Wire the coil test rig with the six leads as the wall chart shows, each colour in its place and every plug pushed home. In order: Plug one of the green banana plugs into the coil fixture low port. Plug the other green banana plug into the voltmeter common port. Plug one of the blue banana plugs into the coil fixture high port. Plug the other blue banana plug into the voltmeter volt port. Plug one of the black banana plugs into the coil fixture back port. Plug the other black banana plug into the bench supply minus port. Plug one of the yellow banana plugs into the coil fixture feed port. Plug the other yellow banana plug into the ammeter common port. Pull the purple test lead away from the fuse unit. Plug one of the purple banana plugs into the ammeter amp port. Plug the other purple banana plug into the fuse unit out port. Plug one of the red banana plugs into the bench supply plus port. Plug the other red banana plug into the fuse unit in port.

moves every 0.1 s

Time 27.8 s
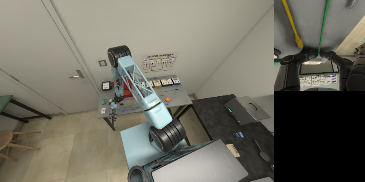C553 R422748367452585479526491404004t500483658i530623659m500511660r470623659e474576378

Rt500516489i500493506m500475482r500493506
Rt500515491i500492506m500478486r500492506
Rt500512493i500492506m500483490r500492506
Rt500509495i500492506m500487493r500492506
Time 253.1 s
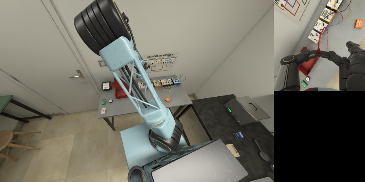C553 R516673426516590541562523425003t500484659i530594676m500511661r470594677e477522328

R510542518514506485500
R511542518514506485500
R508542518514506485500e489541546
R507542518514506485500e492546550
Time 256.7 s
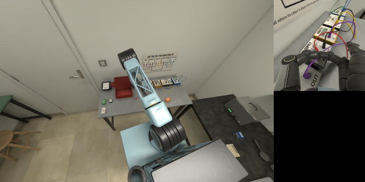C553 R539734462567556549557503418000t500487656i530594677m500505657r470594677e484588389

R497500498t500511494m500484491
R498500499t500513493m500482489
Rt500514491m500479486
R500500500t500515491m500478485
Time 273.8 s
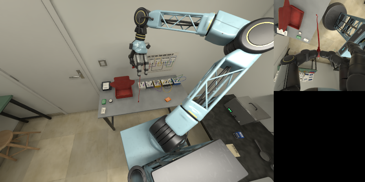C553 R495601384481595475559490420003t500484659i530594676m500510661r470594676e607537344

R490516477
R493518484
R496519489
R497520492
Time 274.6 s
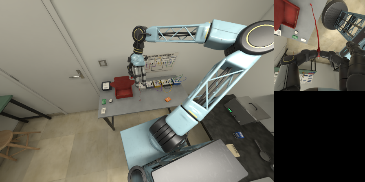C553 R494617376481595474559490420003t500484659i530594677m500510661r470594677e611540344

R531529512499502502500t500511492i500498501m500485491r500498501
R535530515t500510493i500499500m500488493r500499500
R535531516499502501500t500511492i500500499m500485491r500500499
R535533516499502501500t500513491i500501499m500482488r500502499
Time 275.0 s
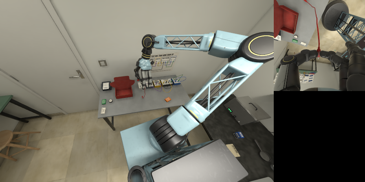C553 R505628380478594473557490419004t500484659i530592677m500511661r470592677e620549342

R536536517499502502500t500514490i500502499m500479486
R537539519499503502500t500515490m500477484
R537541520499503502500t500517488m500475481
R537541520499503502500t500518488m500473481
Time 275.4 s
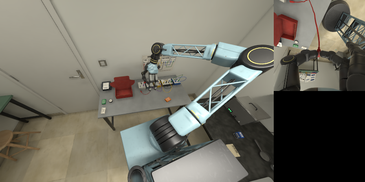C553 R521645389473592472554490417004t500484659i530594676m500511661r470594676e630561341

R536542519499503502500
R534542520499503502500
R531543520499503502500
R524544520499503502500
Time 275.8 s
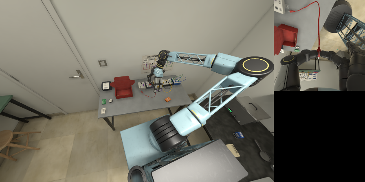C553 R535662398468590471551491415003t500484659i530594676m500511662r470594676e638574341

R516546520499503502500
R511548521499503502500
R508549522499503502500
R506548521500504502500
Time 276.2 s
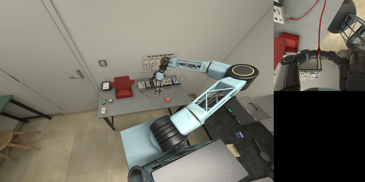C553 R540678405464588470549490413003t500484659i530594676m500511662r470594676e640588346

R503548519500504502500
R496548517500504501500e498534516
R489548515500504501500e492525520
R483548513500505501500
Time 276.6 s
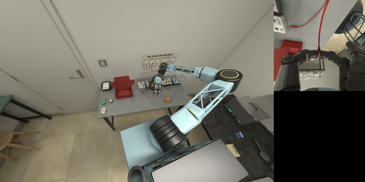C553 R539701413459586470544490411003t500484659i530594676m500511662r470594676e639602353

R481547512501505500500
R479548511501505500500
R480547512501505500500
R481544510500505501500
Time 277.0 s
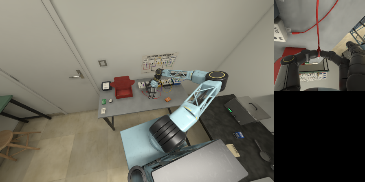C553 R531720419457586473538490408003t500484659i530594676m500511662r470594676e633613362

R484539508500504501500t500517488m500473479
R488533504
R490527501
R492524499501501499500
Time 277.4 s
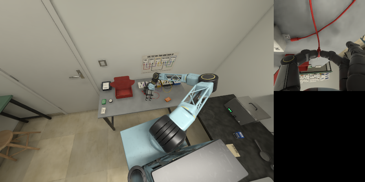C553 R526734421455585474535490407003t500484659i530594676m500511662r470594676e629623367

R493523499
R493523499t500516489m500475481
R494522498t500513492i500499501m500479486r500498501
R495517499t500509494i500496502m500484490r500496502
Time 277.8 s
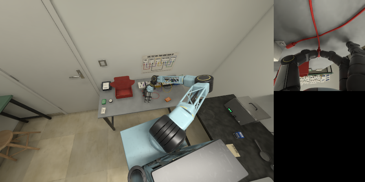C553 R523743420455586474535490407003t500484659i530594676m500511662r470594676e627628369

R497512499t500508495i500498501m500486491r500498501
R498508499t500509494i500498501m500485490
Rt500511493m500482488r500502499
Rt500512492i500498501m500480486
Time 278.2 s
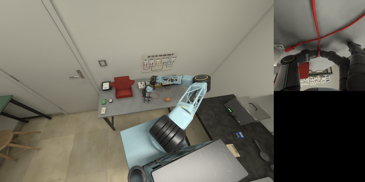C553 R523746421457586472535488407003t500484659i530597675m500511662r470592677e624629372

Rt500514491m500477484r500502499
Rt500515489m500475481
Rt500517489m500473479
R500504497
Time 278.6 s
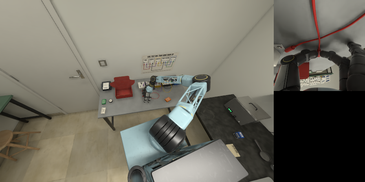C553 R523746421457586472535488407003t500484659i530597675m500511662r470594677e624629372

R500500500500500500500
Rt500517488
hold
hold
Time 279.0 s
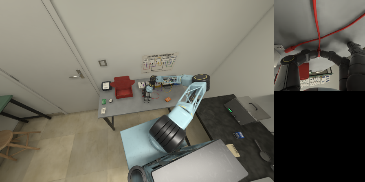C553 R523746421458586471535486407003t500484659i530596676m500511662r470594677e624628372

hold
hold
R500500500500500500500
hold
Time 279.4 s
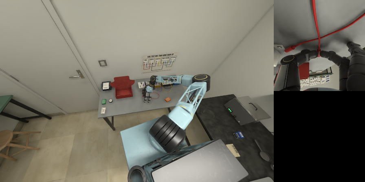C553 R523745421458586471535486407003t500484659i530596676m500511662r470594677e623628372

hold
hold
hold
Rt500512492m500479486
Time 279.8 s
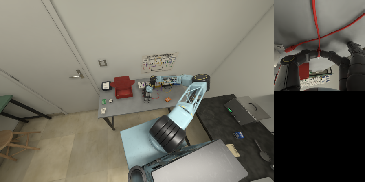C553 R523745421458586471535486407003t500484659i530596676m500511662r470594677e623628372

R500503498502500502500t500504498i500499500m500493497
R500504497504501503500t500499500i500499500m500501500
R500504497i500499500
Rt500498500i500499501
